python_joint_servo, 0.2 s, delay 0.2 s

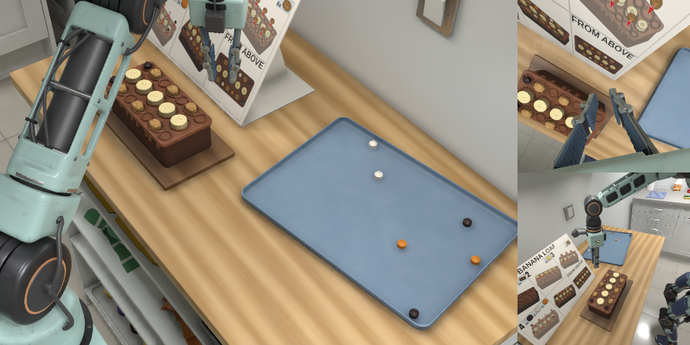R joints -25 47 12 69 -9 63 -9, 560 339 147, 4 4 -100, 73 -68 0, 26. Torso joints 401. Base. Camera -61 -625 1066, 41 56 -72, 81 -59 0
arm.servo_j([-0.441, 0.812, 0.216, 1.199, -0.161, 1.095, -0.163])
arm.gripper.move(0.026)
torso.move(0.401)
base.move(0.000, 0.000, 0.000)

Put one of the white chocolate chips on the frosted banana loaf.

arm.servo_j([-0.333, 0.872, 0.156, 1.136, -0.124, 1.054, -0.104])
